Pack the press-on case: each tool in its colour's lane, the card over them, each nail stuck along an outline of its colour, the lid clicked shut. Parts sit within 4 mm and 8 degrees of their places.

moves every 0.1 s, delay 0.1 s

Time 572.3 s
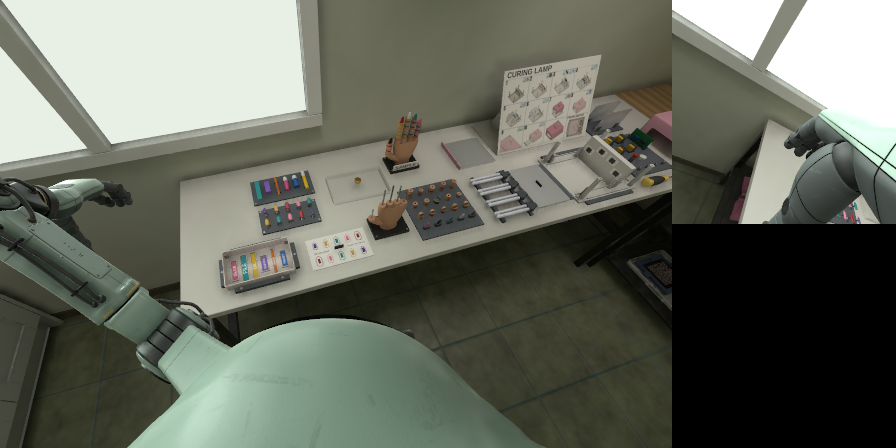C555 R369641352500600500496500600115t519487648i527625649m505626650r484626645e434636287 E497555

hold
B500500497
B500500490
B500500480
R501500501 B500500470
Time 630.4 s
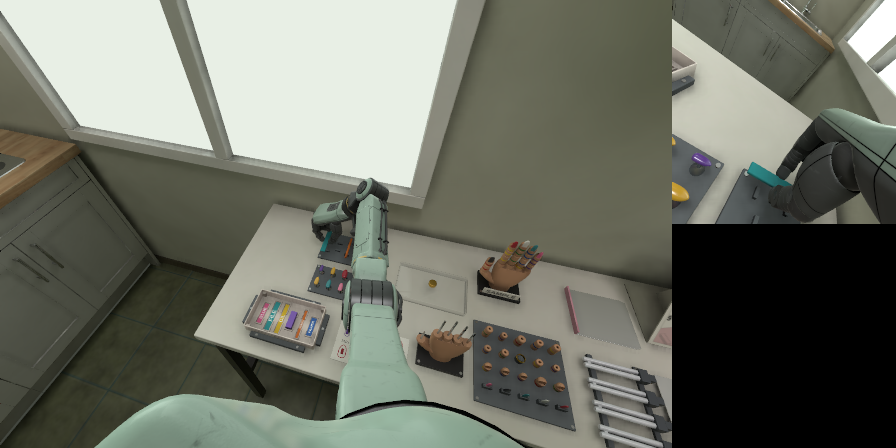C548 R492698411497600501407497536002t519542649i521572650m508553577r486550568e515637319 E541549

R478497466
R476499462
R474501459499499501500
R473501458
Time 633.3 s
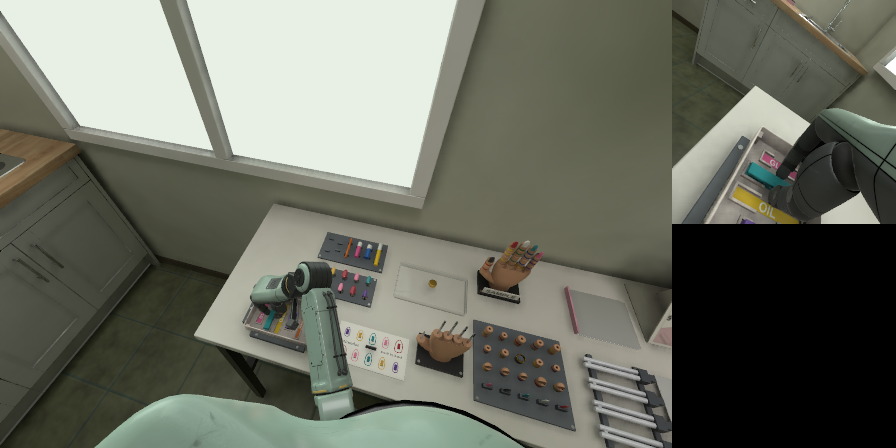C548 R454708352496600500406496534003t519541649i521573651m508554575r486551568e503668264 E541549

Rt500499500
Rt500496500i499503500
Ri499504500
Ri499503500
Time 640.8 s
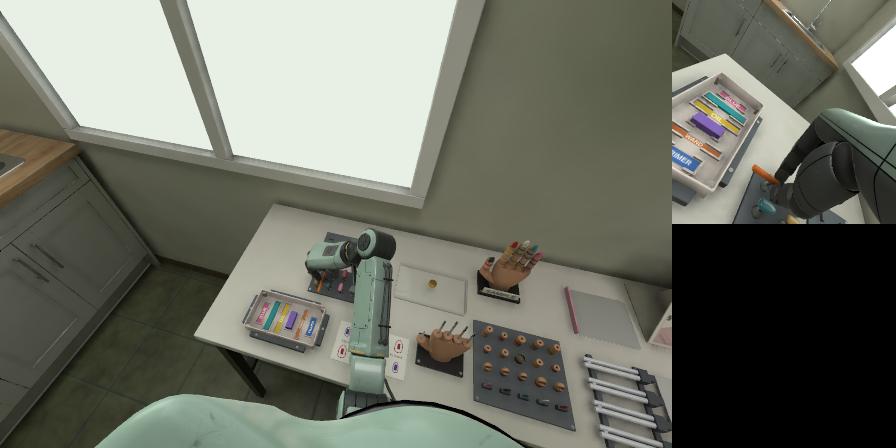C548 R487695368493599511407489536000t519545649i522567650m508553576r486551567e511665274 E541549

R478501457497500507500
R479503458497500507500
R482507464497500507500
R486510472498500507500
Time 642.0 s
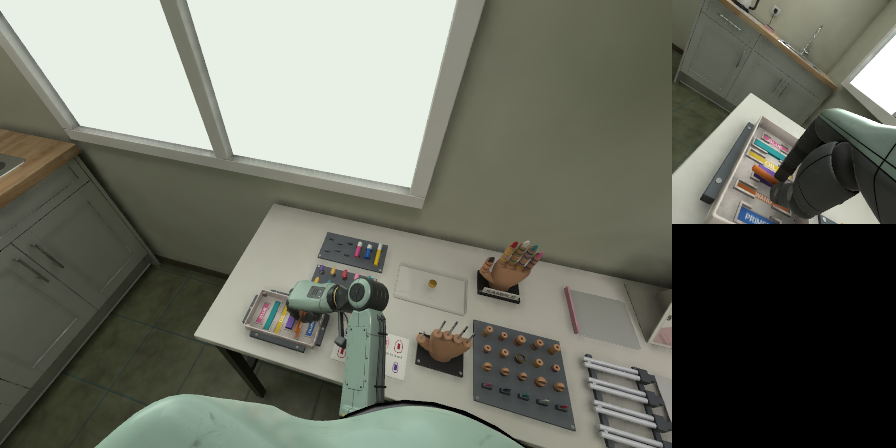C548 R476701346479598507410478538000t519545649i522567650m508553576r486551567e508669252 E541549

R500513499
R500509499
R500505500
R500503501
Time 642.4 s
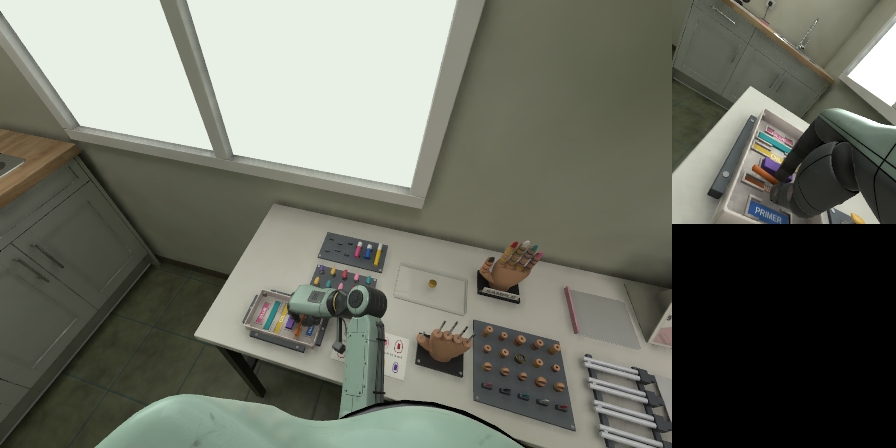C548 R476706345479598507411479541000t519545649i522567650m508553576r486551567e508670249 E541549

R501501502
R501500503t502506498i501494498m500501500
Rt500502499i500498499
R500500501t500499500i500501500m500499500
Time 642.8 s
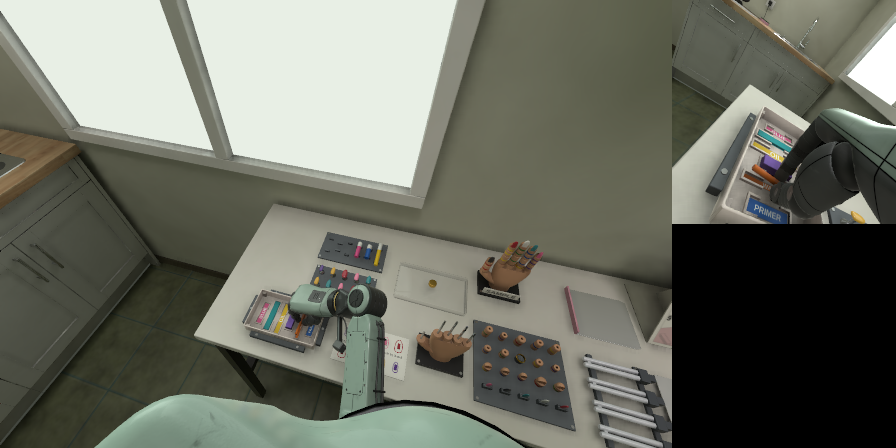C548 R476707346479598507411478541000t519545648i522567650m508553576r486551567e508670250 E541549

Rm500499500
Rt500499500i500501500
Rt500499500i500501500
Rt500497500i499503500
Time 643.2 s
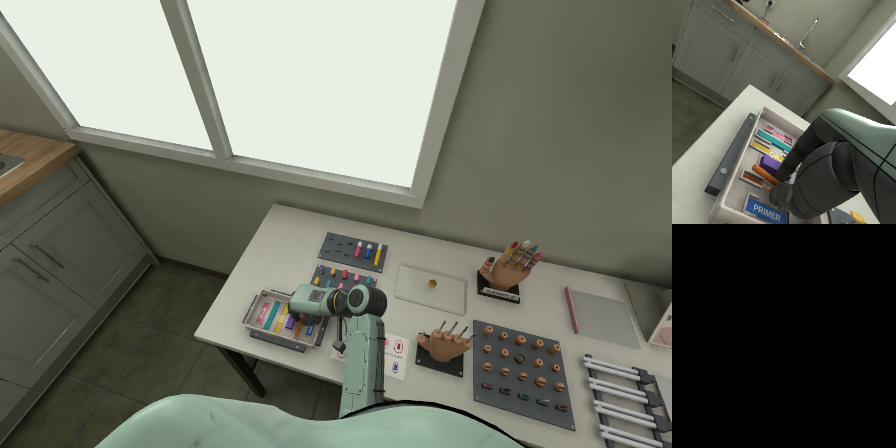C548 R476707346479598507411479541000t519543649i522568650m508553576r486551567e508670250 E541549

Rt500496500i499504500
Rt500497500m500500502r500499503
Rm500499506r500498506
Ri500502500
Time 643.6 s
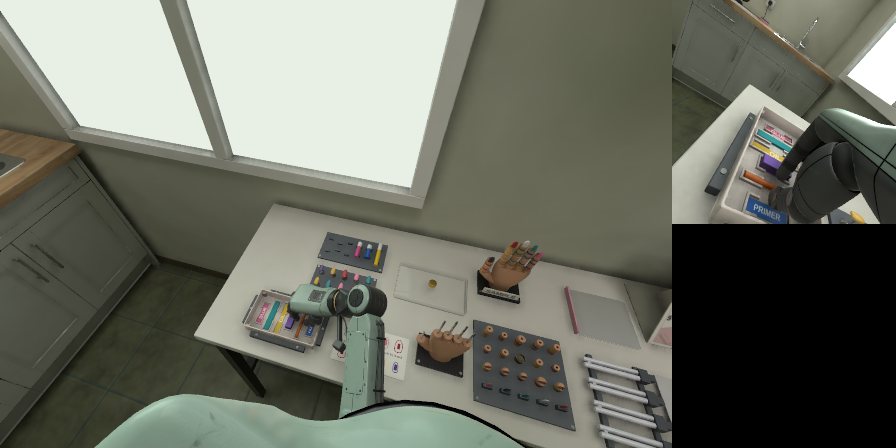C548 R476707346479598507411478541003t519539649i521571650m508553577r486550569e508670250 E541549

Rm500500505
hold
hold
hold
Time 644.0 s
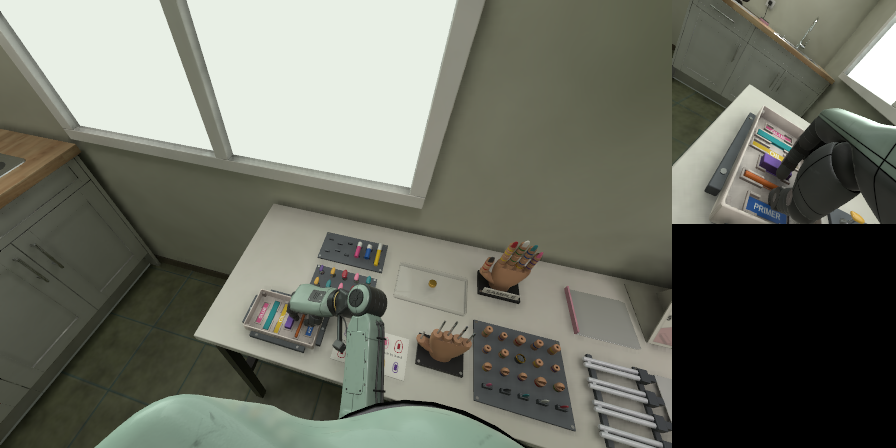C548 R476707346479598507411478541004t519539649i521572650m508552583r486549573e508670250 E541549

hold
hold
R500494500
R501487501t500498500i499502500m500500502r500500502
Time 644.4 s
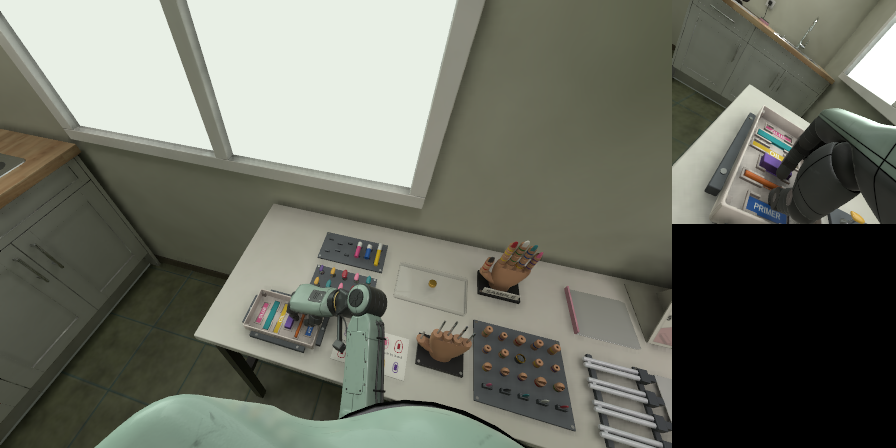C548 R476706346479598507411479541004t519539649i521573650m508552583r486549573e508670250 E541549

R508481507501500499500m500500503r500499504
R516478514502500499500t501498500m500499504r500499505
R526484524503500500500i500501500m499500503
R533492532503500500500m499500503r500500502
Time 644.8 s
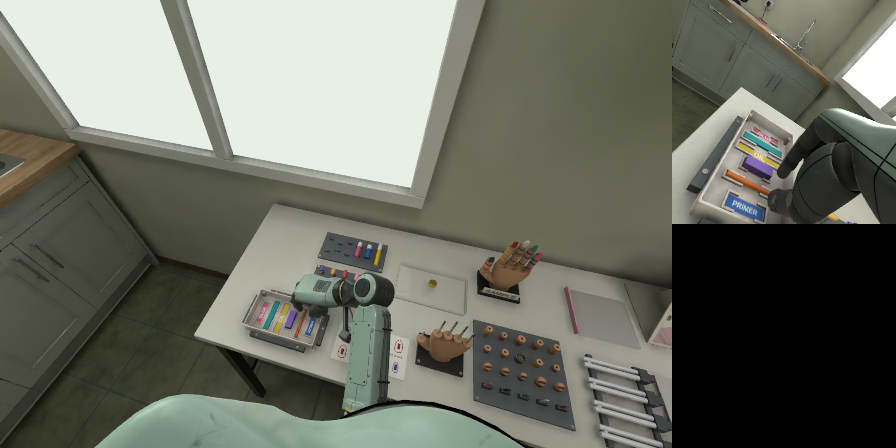C548 R483698353480597510411478540006t519537649i521575650m508552587r487548578e510669257 E541549

R537497534502500499500r500500501
R537499534503499499500r500500501
R537500534503499499500
R537500535503500499500
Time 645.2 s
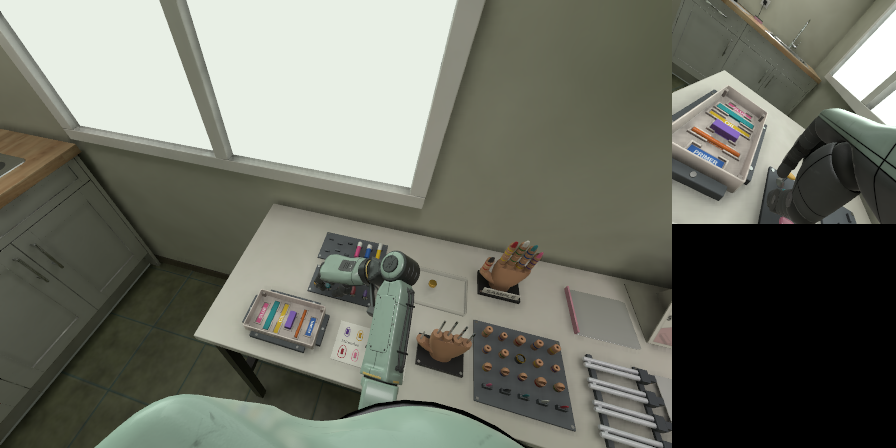C548 R497697366480597513411477539007t520537649i521575650m508552589r486548579e514667268 E541549

R537499535503500498500
R537499534503500498500
R537500534503500499500
R537500534504500499500
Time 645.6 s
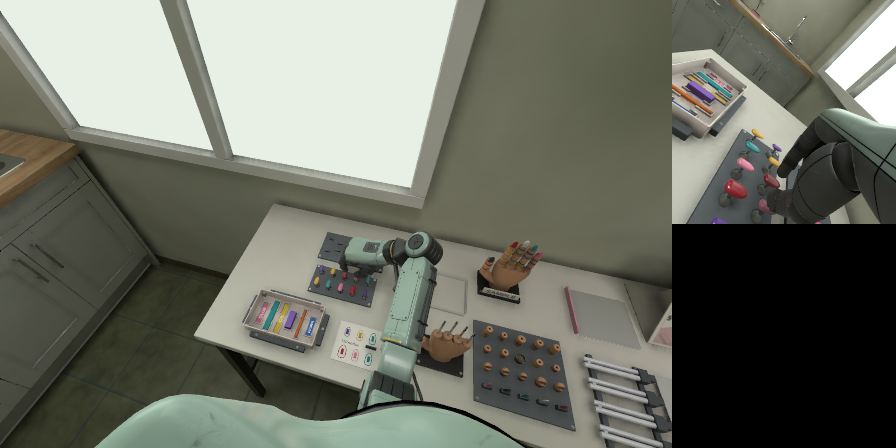C548 R514697382481597517410476537007t520537649i521575650m508552589r486548579e522661284 E541549

R537499534504500499500
R536500533503500499500
R532501530503500498500
R526503524503500498500
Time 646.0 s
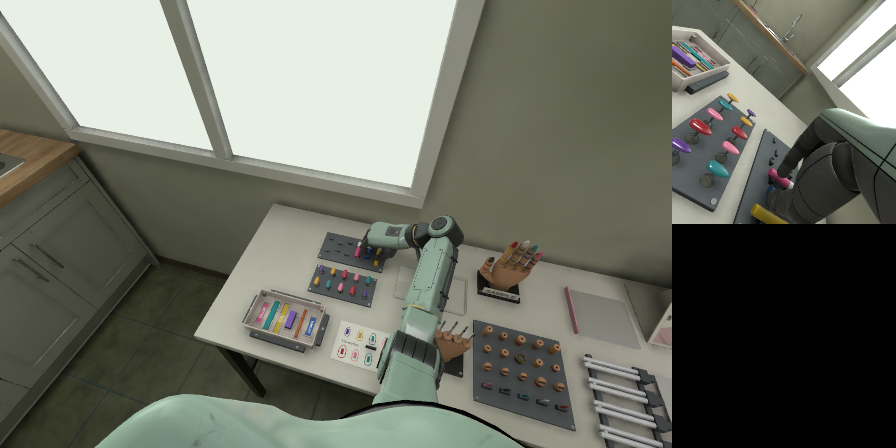C548 R530697397481596521410475536007t520537649i521575650m508552589r486548579e533650299 E541549

R516506515
R507507506
R502505502
hold
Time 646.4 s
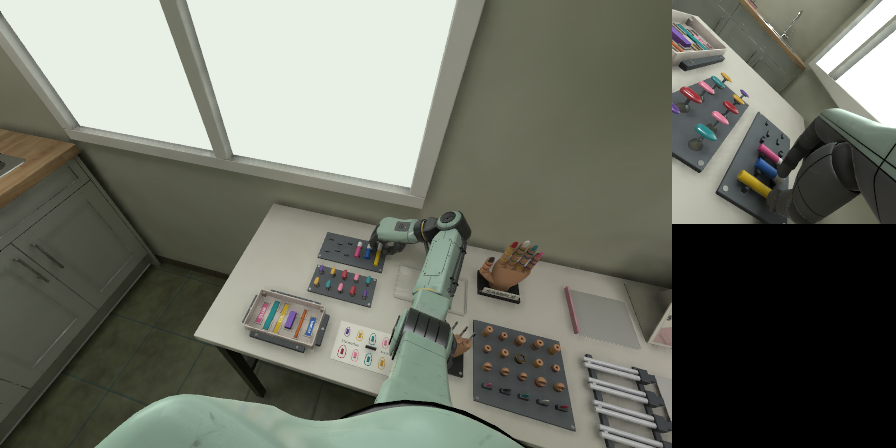C548 R536700402482596523410475535007t520537649i521575650m508552589r486548579e538643306 E541549

hold
R500506500501500500500
R499512501
R500512501
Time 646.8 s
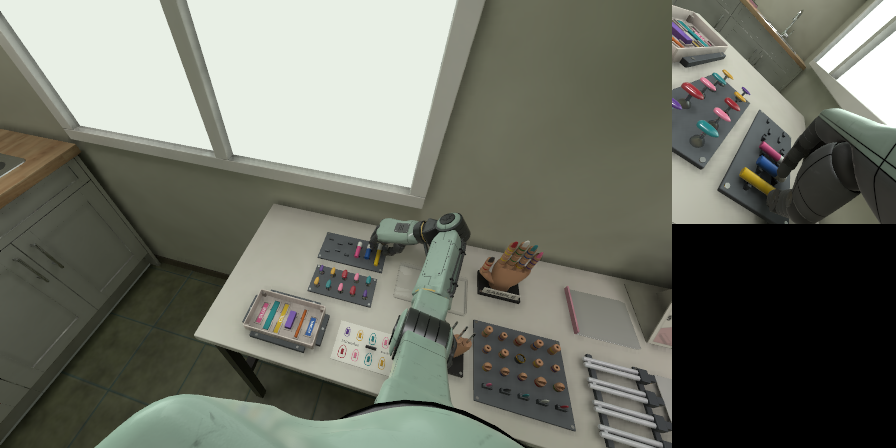C548 R536702403483596524410475535007t520537649i521575650m508552589r486548579e538643307 E541549

R500509500
R500507499
R500504500
R500502500
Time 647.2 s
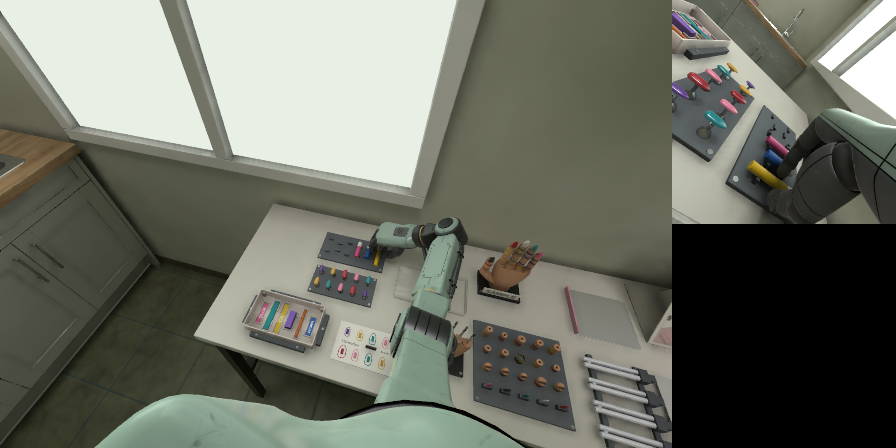C548 R536705403483596524410475535007t520537649i521575650m508552589r486548579e539642307 E541549

hold
Rt500501500i500498500
Rt500504500i500495500
hold
Rt500504500i501495500
